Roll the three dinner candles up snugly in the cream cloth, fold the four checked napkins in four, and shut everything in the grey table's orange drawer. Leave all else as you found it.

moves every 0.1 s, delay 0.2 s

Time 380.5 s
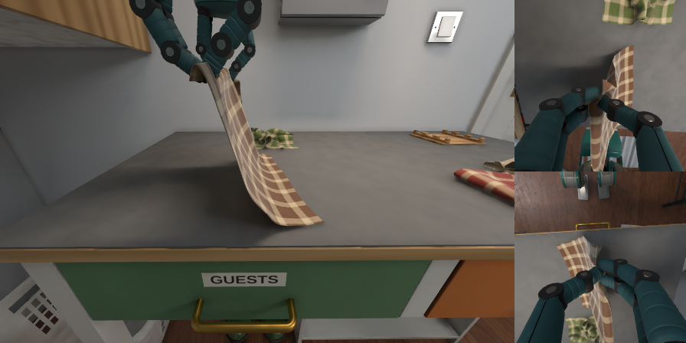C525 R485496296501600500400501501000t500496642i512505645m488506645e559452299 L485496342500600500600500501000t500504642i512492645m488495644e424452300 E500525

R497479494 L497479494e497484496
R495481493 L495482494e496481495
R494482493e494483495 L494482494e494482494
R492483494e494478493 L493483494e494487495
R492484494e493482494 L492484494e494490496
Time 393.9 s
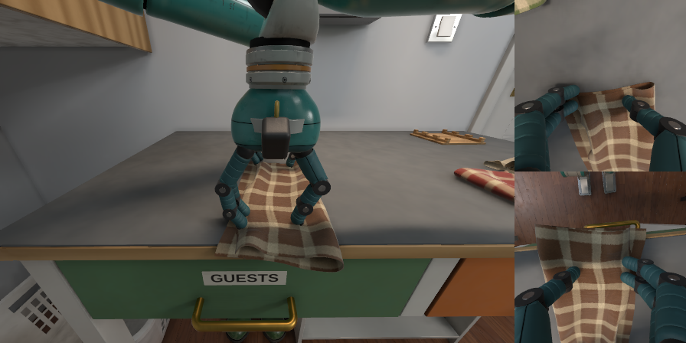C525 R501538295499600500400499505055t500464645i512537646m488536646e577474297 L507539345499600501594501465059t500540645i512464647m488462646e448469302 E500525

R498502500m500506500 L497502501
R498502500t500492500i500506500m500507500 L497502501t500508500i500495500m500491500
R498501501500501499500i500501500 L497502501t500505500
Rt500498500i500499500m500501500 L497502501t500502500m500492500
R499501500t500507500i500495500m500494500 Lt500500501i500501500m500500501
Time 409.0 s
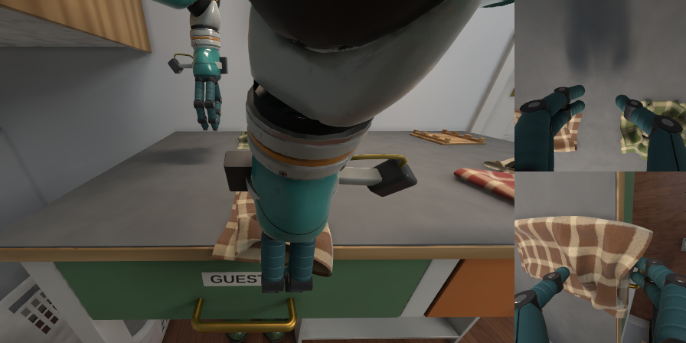C525 R503542292500589547499547411082t500450646i512549647m488549647e566469300 L472521363500600500507500600040t500529645i512472647m488472647e429459301 E500525

R500498500t500503500
R500498498499500500500t500504500i500497500m500496500
R500498498t500511499i500491499m500491500
R500498498499500500500t500502500i500496500m500496500
R500498497t500501500i500495500m500495500
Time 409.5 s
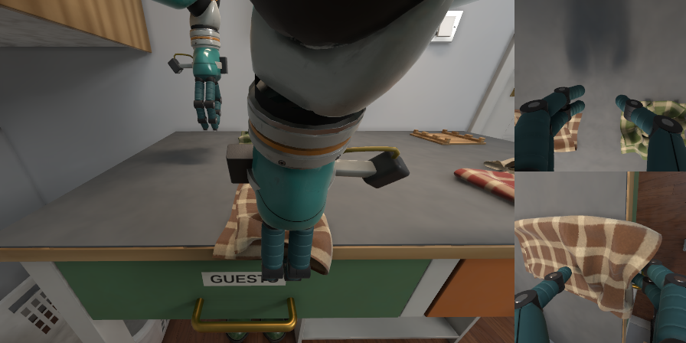C525 R503541293500588547499547412077t500453646i512547647m488546646e567468300 L471521363500600500507500600040t500529645i512472647m488472647e429459301 E500525

R500497498t500502500m500497500
R500498498499500500500t500508500i500495500m500495500
R500498498t500509499i500495499m500495499
R500498497499500500500t500509499i500493499m500493499
R500498498499500500500t500509498i500492499m500492499
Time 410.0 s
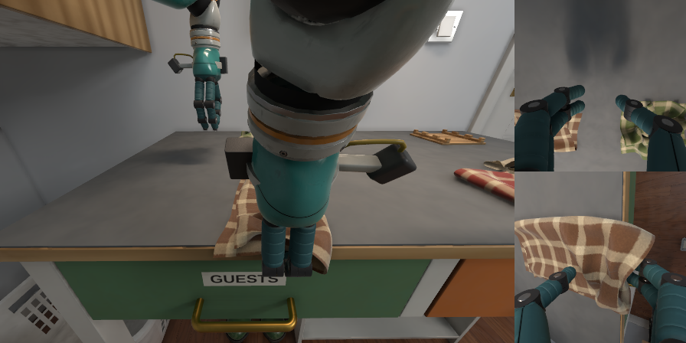C525 R503540292500589545499545411063t500460645i512540647m488540647e567467300 L471521363500600500507500600040t500529645i512472647m488472647e429459301 E500525

R499498498498500500500t500509499i500491500m500491500
R499498498
R500498498499500500500t500502501i500496500
R500497499499500500500t500495502i500499501m500499501
R500498499498500500500m500500501
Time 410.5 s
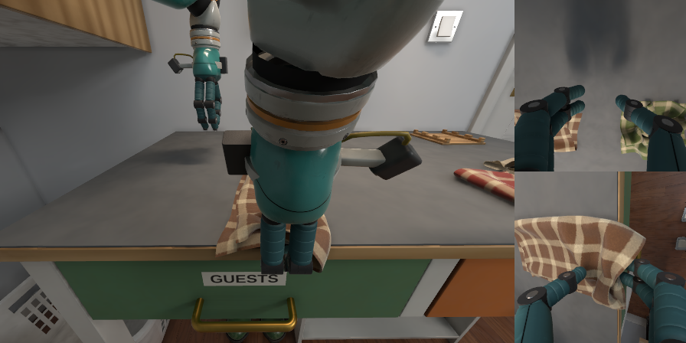C525 R503539291500590543499543410040t500474644i512531646m488531646e567466300 L471521363500600500507500600040t500529645i512472647m488472647e429459301 E500525

hold
hold
hold
R500501500496499500500t500502499i500498499m500498499
R500502501492499500500t500506499i500495499m500495499
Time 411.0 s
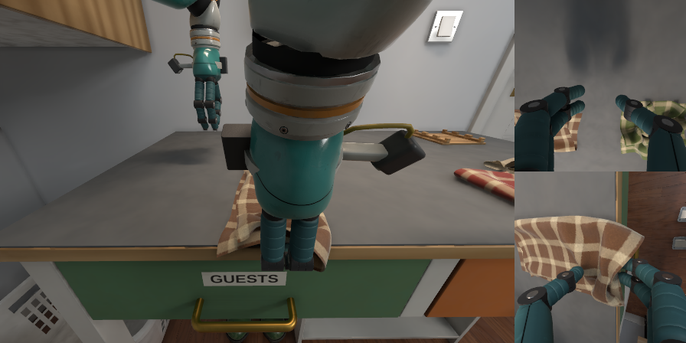C525 R503538290500591541499541409044t500469646i512530647m488530647e567466300 L471521363500600500507500600040t500529645i512472647m488472647e429459301 E500525

R500502501490500500500t500503500m500496500
R500502500489500500500t500504499m500497499
R501502500487500500500t500513496i500489497m500490497
R501502501486501500500t500523492i500482495m500482495
R500501503486501500500t500523491i500482494m500482495
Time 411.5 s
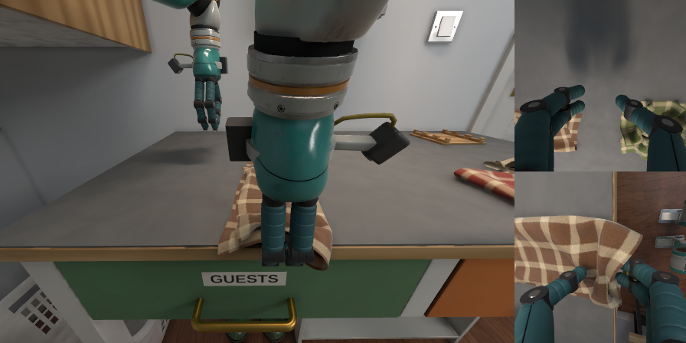C525 R503539290500597526500526403034t500474645i512526646m488525646e572465299 L471521363500600500507500600040t500529645i512472647m488472647e429459301 E500525

R500499503487500501500t500516494i500485496m500485496
R500497505492500501500t500506499i500488497m500488497
R500497506496500500500t500498503i500492498m500492498
R500500503t500497504i500496500m500496500
R500500502498500500500t500496504i500498501m500498501
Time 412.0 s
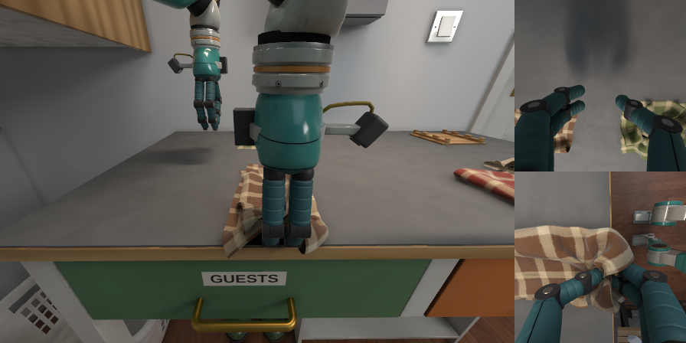C525 R503539291500600505499505400000t500496638i512511644m488511643e577466298 L472521363500600500507500600040t500529645i512472647m488472647e429459301 E500525

Rt500496503i500500501m500500501
R500500502t500497502i500501501m500501501
Rt500497502i500501501m500501501
R500500502t500500501i500500501m500500501
R500500503t500508497i500493498m500493498
